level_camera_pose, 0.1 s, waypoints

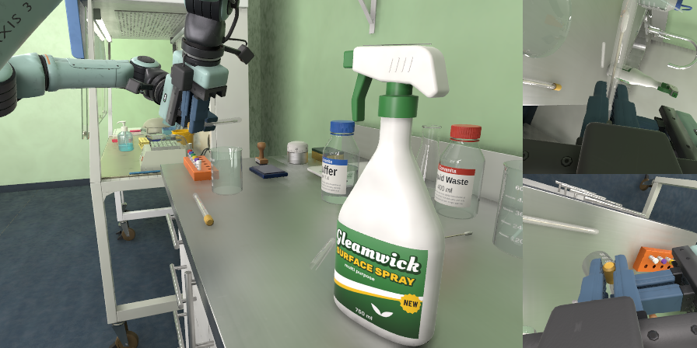R -128 77 689, -23 90 37, -70 -41 59, 13. L -106 79 727, 70 42 -58, 32 -91 -27, 9. Camera 240, 0 25 97, 100 1 0
R468519422477590537430459559013 L473520432570542442532409473009

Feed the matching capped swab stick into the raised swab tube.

R469519423478590537431459559000 L473520431569542441532409473000
